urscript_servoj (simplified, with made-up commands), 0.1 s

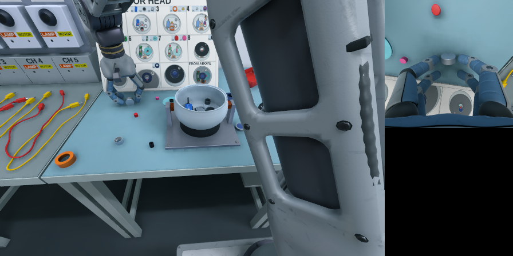R joints -38 27 84 -3 62 -65, 802 376 782, 12 3 -99, -25 97 0, 35, tips 18 -26 147, 18 25 147, -18 25 147, -18 -26 147. Torso joints 95. Base. Head -4 43. Camera 317 184 1071, 73 -5 -68, -7 -100 0
servoj([-0.6664, 0.4770, 1.4718, -0.0531, 1.0794, -1.1321])
rq_move(185)
set_thumb([0.018, -0.026, 0.147])
set_index([0.018, 0.025, 0.147])
set_middle([-0.018, 0.025, 0.147])
set_ring([-0.018, -0.026, 0.147])
set_torso([0.095])
set_base([0.000, 0.000, 0.0000])
set_head([-0.0679, 0.7524])

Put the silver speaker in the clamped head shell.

servoj([-0.6481, 0.5448, 1.3612, -0.0037, 1.2274, -1.1763])
set_thumb([0.018, -0.025, 0.147])
set_index([0.018, 0.026, 0.146])
set_middle([-0.018, 0.025, 0.146])
set_ring([-0.018, -0.025, 0.147])
set_base([0.000, 0.000, 0.0001])
set_head([-0.0699, 0.7521])
